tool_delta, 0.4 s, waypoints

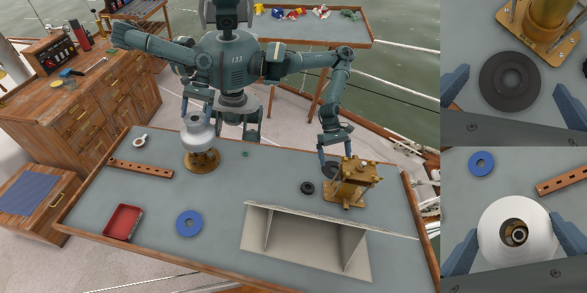R -128 574 663, -25 82 -51, -90 0 43, 90. L 450 777 595, 17 77 -62, -97 1 -26, 110. Base. Camera 1724, -4 75 66, 100 5 0

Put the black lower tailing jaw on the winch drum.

R471500539500500500488 L500500500500500500500 B500500500
